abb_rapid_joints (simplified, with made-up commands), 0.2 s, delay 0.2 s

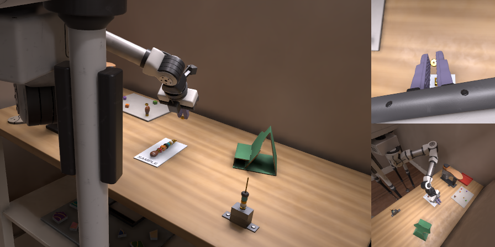R joints -42 105 104 124 125 65 -89, 756 -134 94, 61 -6 -79, -10 -99 0, 12. Torso joints 624. Base. Camera -351 -400 572, 89 20 -41, 26 -96 9
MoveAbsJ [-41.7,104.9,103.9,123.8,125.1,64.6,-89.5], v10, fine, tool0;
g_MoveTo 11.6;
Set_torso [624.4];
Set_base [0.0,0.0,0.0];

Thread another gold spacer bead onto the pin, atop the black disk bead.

MoveAbsJ [-35.5,106.7,101.1,134.3,125.3,71.4,-97.7], v300, fine, tool0;
g_MoveTo 0.0;
